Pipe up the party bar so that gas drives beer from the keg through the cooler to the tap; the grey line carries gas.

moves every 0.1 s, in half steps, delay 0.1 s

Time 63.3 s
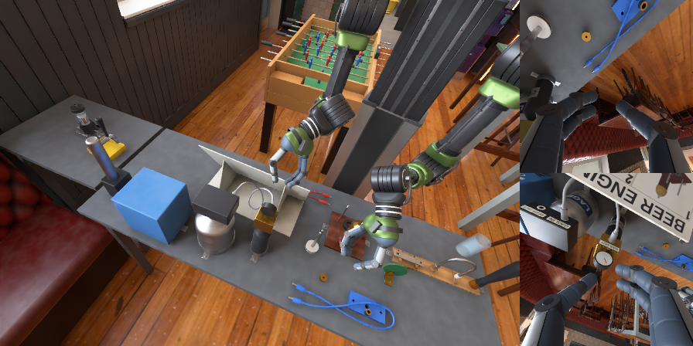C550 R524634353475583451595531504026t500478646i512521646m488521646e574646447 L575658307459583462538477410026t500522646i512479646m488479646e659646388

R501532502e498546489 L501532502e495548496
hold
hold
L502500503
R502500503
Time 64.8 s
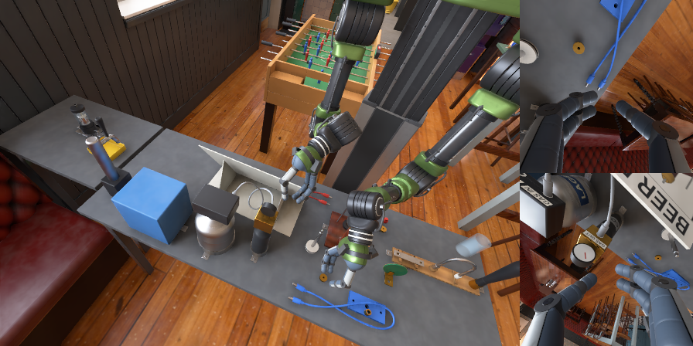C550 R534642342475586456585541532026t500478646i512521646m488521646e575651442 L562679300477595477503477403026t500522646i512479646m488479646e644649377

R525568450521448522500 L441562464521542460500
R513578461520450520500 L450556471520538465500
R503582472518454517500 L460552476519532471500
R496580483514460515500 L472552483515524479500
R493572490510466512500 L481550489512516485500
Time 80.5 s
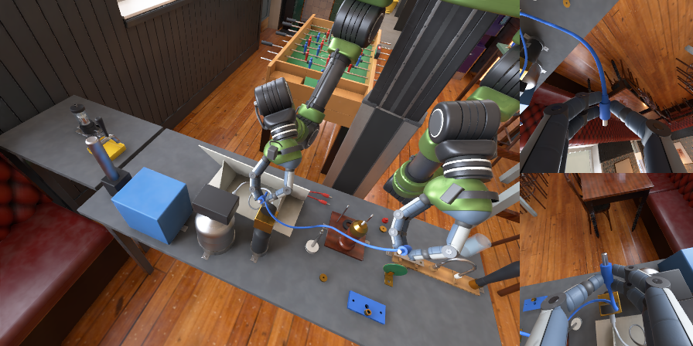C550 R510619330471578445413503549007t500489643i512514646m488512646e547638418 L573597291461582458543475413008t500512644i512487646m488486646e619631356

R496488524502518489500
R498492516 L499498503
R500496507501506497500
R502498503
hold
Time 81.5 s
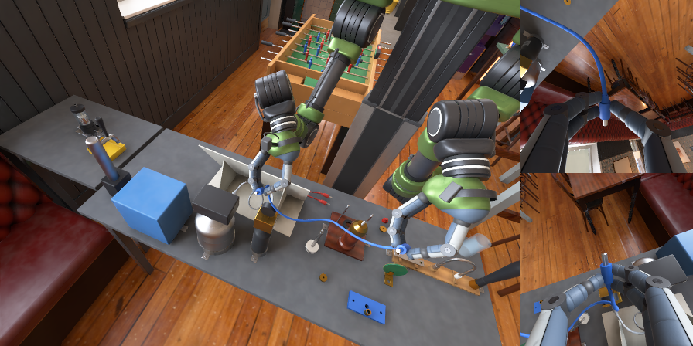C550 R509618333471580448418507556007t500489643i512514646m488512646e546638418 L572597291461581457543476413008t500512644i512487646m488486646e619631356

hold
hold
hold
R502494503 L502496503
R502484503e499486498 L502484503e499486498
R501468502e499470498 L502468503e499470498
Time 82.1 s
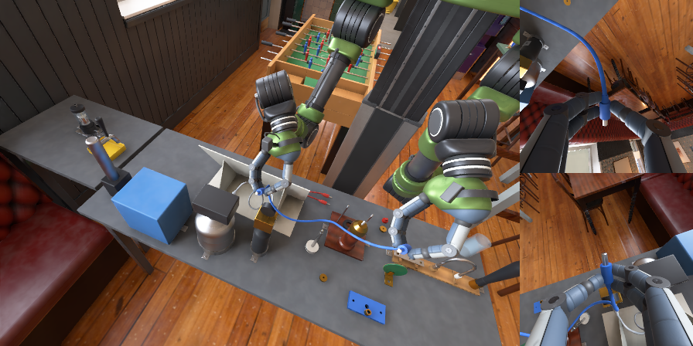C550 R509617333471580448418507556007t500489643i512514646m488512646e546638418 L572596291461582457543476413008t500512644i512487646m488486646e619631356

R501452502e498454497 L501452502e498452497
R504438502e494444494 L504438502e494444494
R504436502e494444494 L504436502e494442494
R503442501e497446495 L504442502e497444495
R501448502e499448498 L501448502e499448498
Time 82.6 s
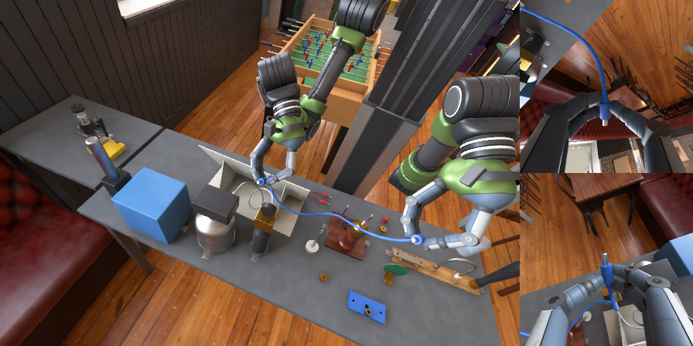C550 R509605333471580448418507556007t500489643i512514646m488512646e546627417 L573584291461581457543475413008t500512644i512487646m488486646e618620355

R501450502e500448500 L501452502e500450500
R501448502e500448500 L501450502e500448500
R502450503e500448500 L504450502e500448500
R502448503e499448498 L504446502e499448498
R502450503e500450500 L504448502e500450500
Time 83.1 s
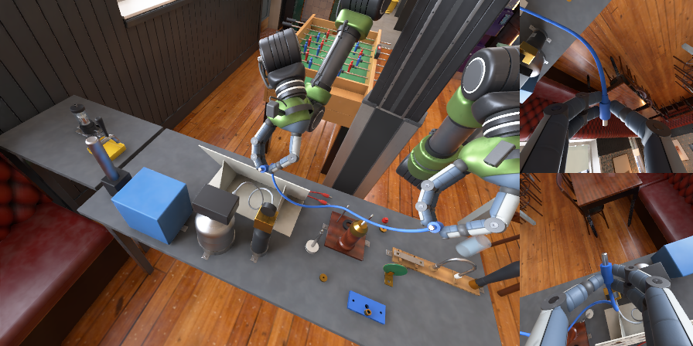C550 R509594333471580448418507556007t500489643i512514646m488512646e546616417 L573574291461582457543476413008t500512644i512487646m488486646e618609355

R503456501e502452503 L501456502e504454502
R503472501e503464505 L501472502e508468505
hold
hold
hold
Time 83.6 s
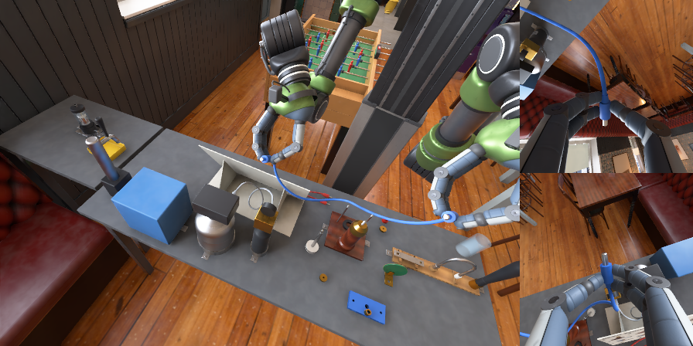C550 R509589333471580448418507556007t500489643i512514646m488512646e546609418 L573568291461582457543476413008t500512644i512487646m488486646e619602356

hold
B501498500
B502491501
B505482502
B507473503
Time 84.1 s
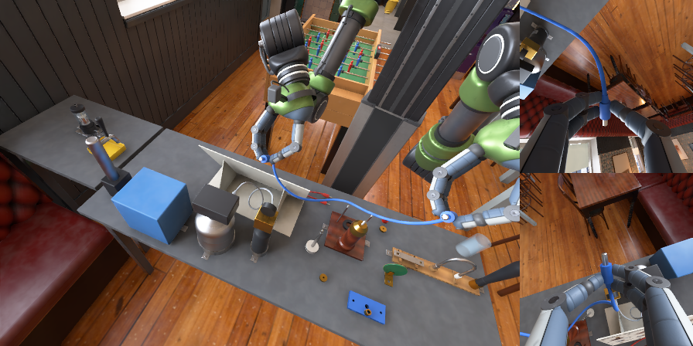C550 R507589333471580448417507556007t500489643i512514646m488512646e543609419 L571568291460581457544476413008t500512644i512487646m488486646e616602357

B510465503
B512458503
B513452504
B514446505
B516442506
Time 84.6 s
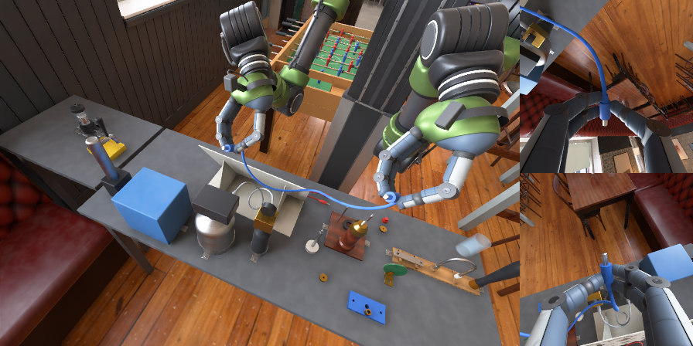C550 R484589341472580447417507555007t500489643i512514646m488512646e520609427 L548568299461581457545476414008t500512644i512487646m488486646e594602366

B517439506
B518438506
B518437505
B517437505
B516439506
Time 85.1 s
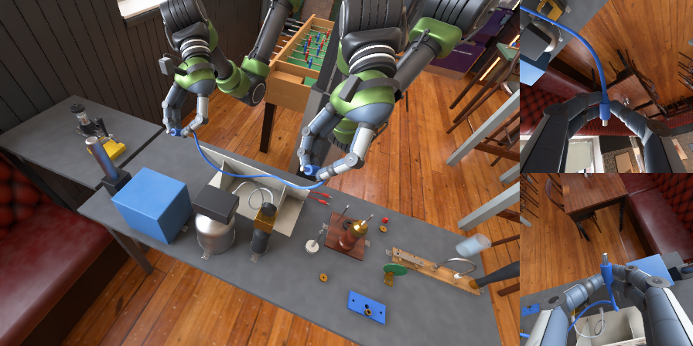C550 R454589350473580447415507553007t500489643i512514646m488512646e488609436 L518568310462582456547476415008t500512644i512487646m488486646e563602377

B516443506
B515447505
B513453504
B511459504
B509467503
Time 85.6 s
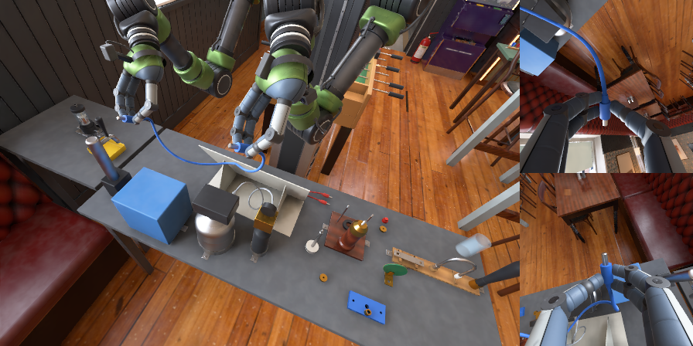C550 R428589357475580446414507551007t500489643i512514646m488512646e461609444 L494568318463582455548475416008t500512644i512487646m488486646e538602386

B507474502
B505483501
B502492501
hold
hold
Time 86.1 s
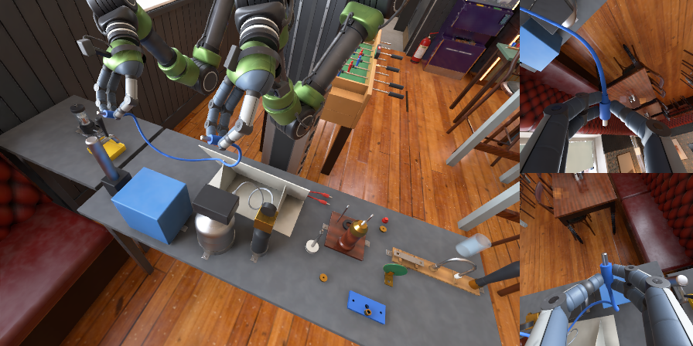C550 R421589359475580446414507551007t500489643i512514646m488512646e453609446 L487568320464582455549475416008t500512644i512487646m488486646e530602388

hold
hold
hold
hold
hold
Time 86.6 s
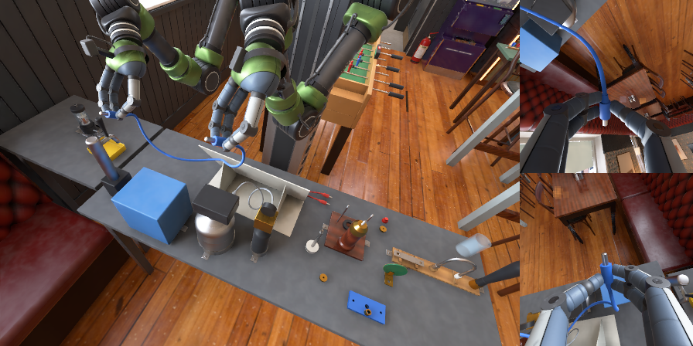C550 R421589359475580446414507551007t500489643i512514646m488512646e453609446 L487568320463581455549476416008t500512644i512487646m488486646e530602388

hold
hold
hold
hold
hold
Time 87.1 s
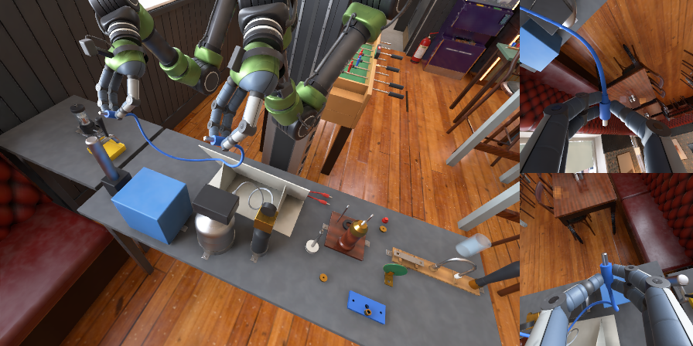C550 R422589359475580446414507551007t500489643i512514646m488512646e453609446 L488568320463581455549476416008t500512644i512487646m488486646e530602388

R483504518501500504500 L487512513502498503500
R464510536498502508500 L471528526504496509500
R443516556499502513500 L457546540506494513500
R432518568498504516500 L446556549508492516500
R426524577500504519500 L439564557509492518500
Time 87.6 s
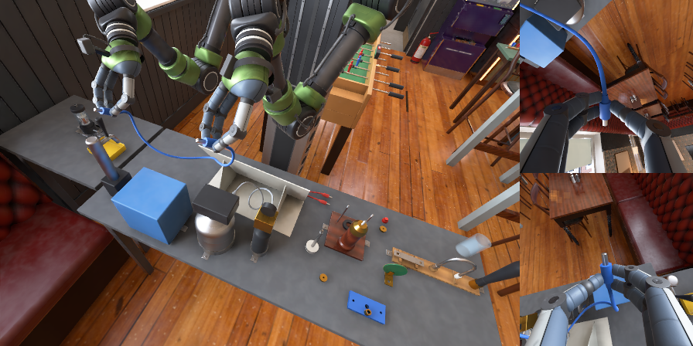C550 R413591366469578446414502552007t500489643i512514646m488512646e452611451 L481575325459580456553482417008t500512644i512487646m488486646e531606394

R422526582500504519500 L435570561510490520500
R423530584502504518500 L434574564512490518500
R427532581502504518500 L436578566514490517500
R433534580504504517500 L438580566515492516500
R438534576503504515500 L441578567514492515500
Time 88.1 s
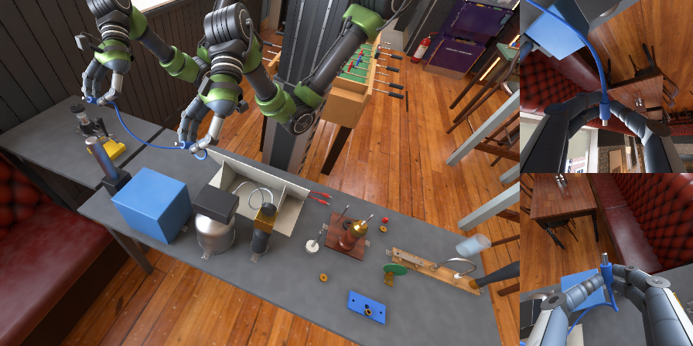C550 R396598384458574447416491554007t500489643i512514646m488512646e452616462 L466591339452578460560497420008t500512644i512487646m488486646e534611405

R444534575504504514500 L445578569514492515500
R450536573503504512500 L448580570515492512500
R456538572505504511500 L449582572515492509500
R462542570505504508500 L450582571516492506500
R469544566505504508500 L453582571516492506500
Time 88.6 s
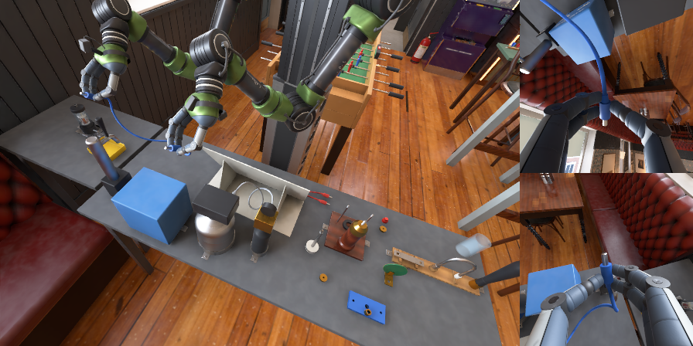C550 R384606400450571450419482555007t500489643i512514646m488512646e455619471 L453609354448578465565510425008t500512644i512487646m488486646e536614413

R474546562507504507500 L456584572517492503500
R481548558508504505500 L459586572518492502500
R487548556507504503500 L460588571519492500500
R492552553508502502500 L462588570518492498500
R497554550508502502500 L462588570518492495500
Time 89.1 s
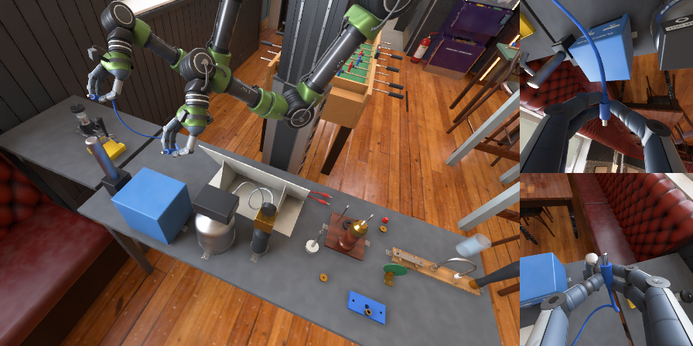C550 R379617412447572455421477556007t500489643i512514646m488512646e460621478 L443628370449581472570520431008t500512644i512487646m488486646e536615418

R499558546510502501500 L464590569517492494500
R502560544510502501500 L464592566519492492500
R505564540509502499500 L465594563519492492500
R506566539511502498500 L464596559520492490500
R506572534511502498500 L467600555521492489500
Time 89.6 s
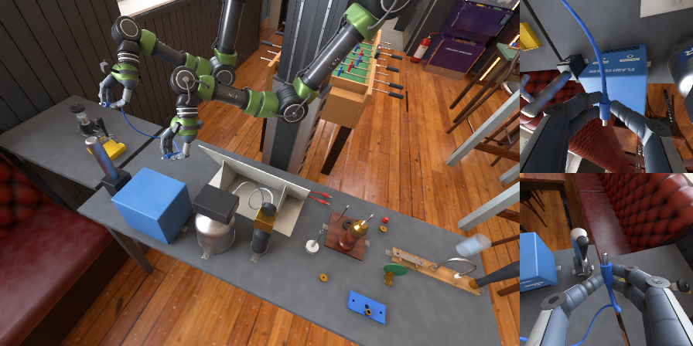C550 R379631422447575461421473555007t500489643i512514646m488512646e467623482 L434649384455587480575525439008t500512644i512487646m488486646e530612420

R508578531512500500500 L469602551521492489500
R509592525512500500500 L476604547523492487500
R512600518510500501500 L485606539525492486500
R514610510510498501500 L496602527526494488500
R514614500510498501500 L507596514525494491500
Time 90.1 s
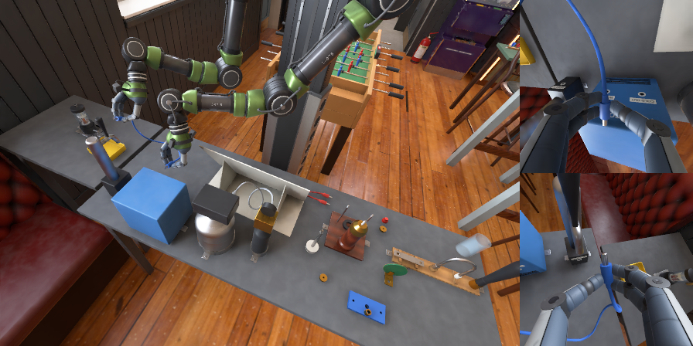C550 R380652427447578467421469553007t500489643i512514646m488512646e474624485 L429673394465593493581527448008t500512644i512487646m488486646e519605420

R514614493511496502500 L519582504523494492500
R515610486 L528570496522496493500
R514602481507496503500 L536556489521498496500
R513592480505496504500 L540546484518498498500
R511580481505498504500 L541536483516498499500
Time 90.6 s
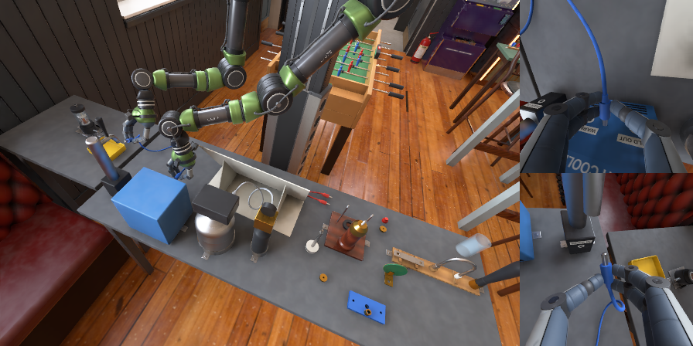C550 R382676424447579470420465549007t500489643i512514646m488512646e477624485 L434688393469595508584531455008t500512644i512487646m488486646e517603415

R510570482504498502500 L538528482513500501500
R510558482504498502500 L535520484510500501500
R507548486 L531514485508500502500
R507538488501498502500 L526510488507500500500
R506530491 L522510490
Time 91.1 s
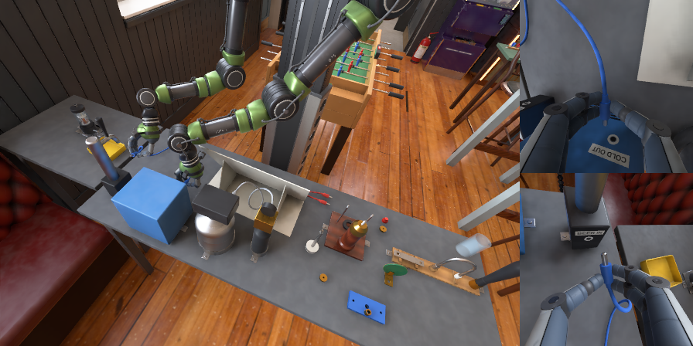C550 R383689420446579471420463546007t500489643i512514646m488512646e475624484 L441694390469594515584535458008t500512644i512487646m488486646e522606412

R505518492 L513504494503500501500
L508500497
hold
hold
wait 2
R502500499503500501500
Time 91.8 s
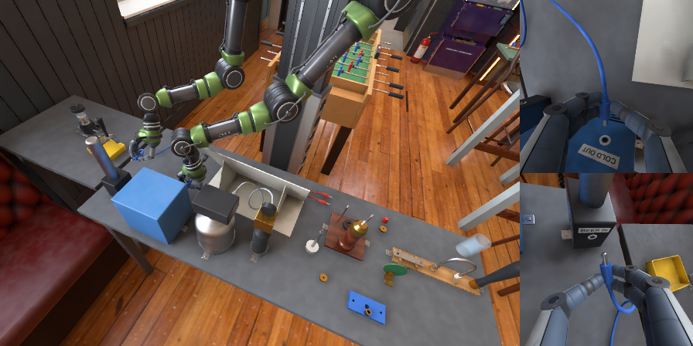C550 R384692419446579471420463546007t500489643i512514646m488512646e474624484 L442694389469594516584535459008t500512644i512487646m488486646e523607412

R501502497508502502500 L504498499
R500506493513504501500 L503498498497500499500
R501508490516506499500
R500510488519506500500 L502498499496498501500
R498510487523506499500 L502496499496498501500
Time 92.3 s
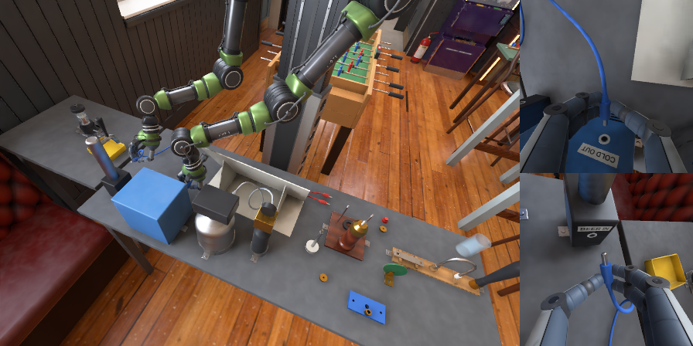C550 R383694418446582480421458545007t500489643i512514646m488512646e472623481 L442694389469594515584534458008t500512644i512487646m488486646e523607412

R497512485526508500500 L502496499494498502500
R496512483526508500500 L503496498
R496512483526508500500 L503498498496500501500
R497512485524508501500 L502498496496498501500
R497512485523508499500 L501496497496498501500
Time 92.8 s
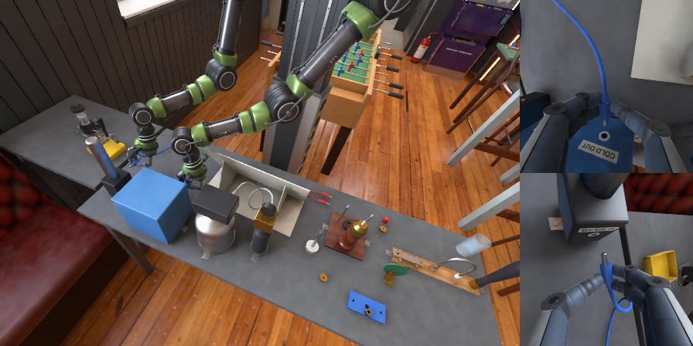C550 R382697415445584500423450540007t500489643i512514646m488512646e465622474 L442694388468594511584533458008t500512644i512487646m488486646e524608413

R497510485522506500500 L501496497496498501500
R498510487519506500500 L502496499496500501500
R500508488517504501500 L503498498496500501500
R500506488514504500500 L502498496
R500504488513504501500
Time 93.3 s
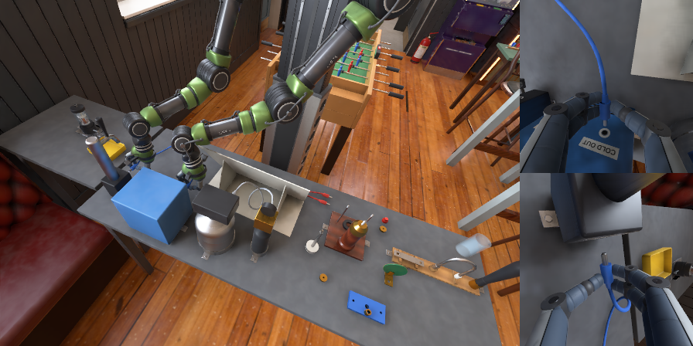C550 R381699412446583514425445535007t500489643i512514646m488512646e459619467 L442694387468594508585532458008t500512644i512487646m488486646e524608413

R499504491510504501500 L501496494498500501500
R500502488507502500500 L500498493
R498502489504502499500 L499498491
R497500488 L498498489
R497500488 L498498489
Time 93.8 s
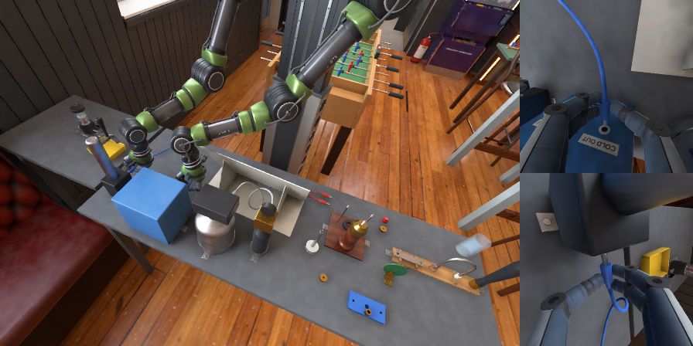C550 R380701410446582520425443534007t500489643i512514646m488512646e456617462 L441694385468594507585532457008t500512644i512487646m488486646e523607413

R497496488 L500498488
R500496488 L500498488
R501496490 L498496489
R501498490 L499496491
R499498491 L500498493
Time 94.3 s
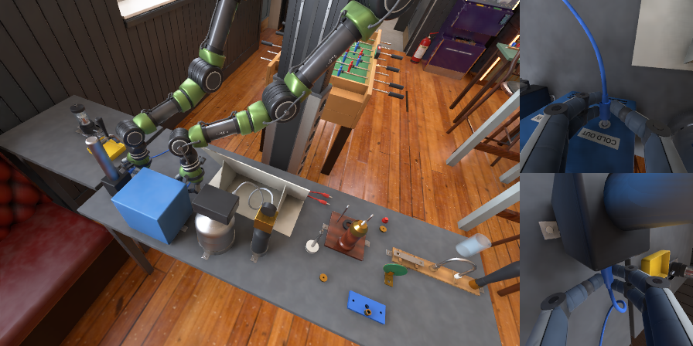C550 R379701407446582520425443534007t500489643i512514646m488512646e454615460 L440693383468594507584532457008t500512644i512487646m488486646e521606411

L501498494
L501498494498498501500
L502498496
hold
L502498496500500500500
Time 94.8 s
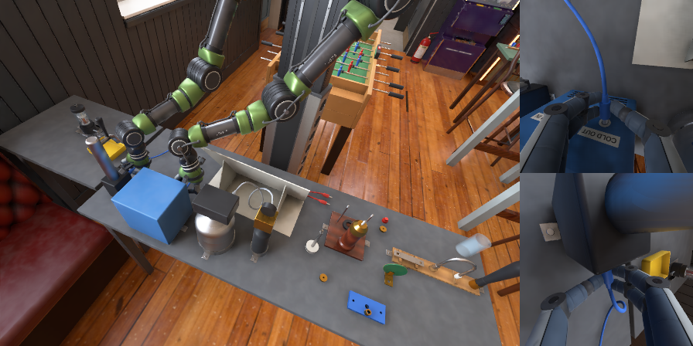C550 R379701407446582520425443534007t500489643i512514646m488512646e453615459 L440694383467594506585532458008t500512644i512487646m488486646e521605411

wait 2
R498496494 L500498493
R498496489 L498498489
R496496486 L497498485
R495496482 L496498483
R493496478 L494498480
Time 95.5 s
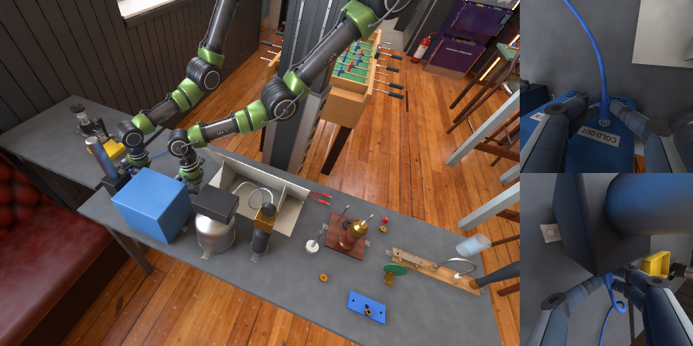C550 R379701406447582520425443534007t500489643i512514646m488512646e452614458 L440694382468594507585532457008t500512644i512487646m488486646e520604410

R493498478 L494498480
R492496477 L495496477
R491496475 L492496474
R491496475
hold
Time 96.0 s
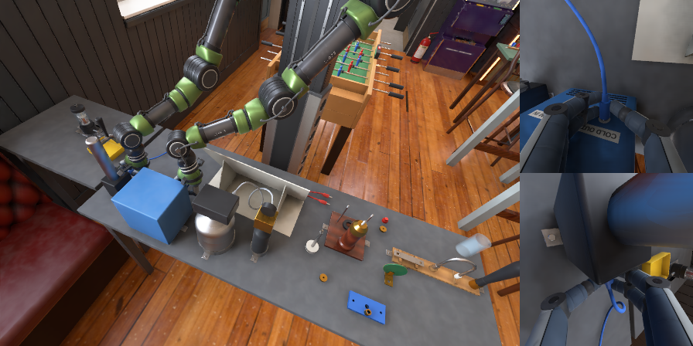C550 R378701405447582521425443534007t500489643i512514646m488512646e450612455 L440694381468595507584532457008t500512644i512487646m488485646e517602409

hold
hold
R491496475 L492498477
R490496473 L491498472
R488496470 L490498471
R491498475 L492498474
